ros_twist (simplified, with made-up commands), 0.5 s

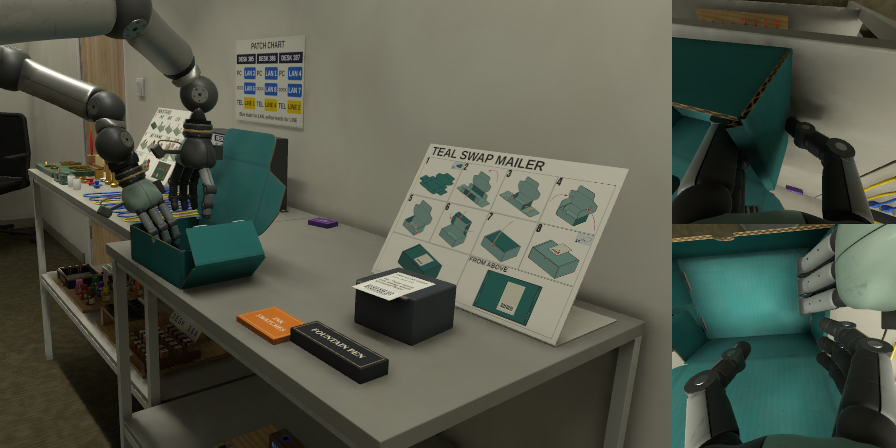R 607 69 114, -5 0 -100, -4 100 1, 79, tips 0 -49 145, 23 47 147, 0 47 147, -23 47 147. L 561 130 24, 33 -25 -91, 5 97 -24, 3, tips 0 9 141, 23 -12 145, 0 -12 145, -23 -12 145. Base. Camera 82 -1060 367, 61 76 -22, 78 -62 4

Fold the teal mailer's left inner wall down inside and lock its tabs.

right_twist: {linear: {x: 0.000, y: 0.016, z: -0.016}, angular: {x: -0.01, y: 0.01, z: 0.00}}
right_gripper: {position: 0.080}
right_thumb: {thumb_x: 0.000, thumb_y: 0.000, thumb_z: 0.000}
right_index: {index_x: 0.000, index_y: 0.000, index_z: 0.000}
right_middle: {middle_x: 0.000, middle_y: 0.000, middle_z: 0.000}
right_ring: {ring_x: 0.000, ring_y: 0.000, ring_z: 0.000}
left_twist: {linear: {x: 0.000, y: -0.001, z: 0.000}, angular: {x: 0.00, y: 0.00, z: 0.00}}
left_gripper: {position: 0.000}
left_thumb: {thumb_x: 0.000, thumb_y: 0.000, thumb_z: 0.000}
left_index: {index_x: 0.000, index_y: 0.000, index_z: 0.000}
left_middle: {middle_x: 0.000, middle_y: 0.000, middle_z: 0.000}
left_ring: {ring_x: 0.000, ring_y: 0.000, ring_z: 0.000}
cmd_vel: {linear: {x: 0.000, y: 0.000}, angular: {z: 0.000}}
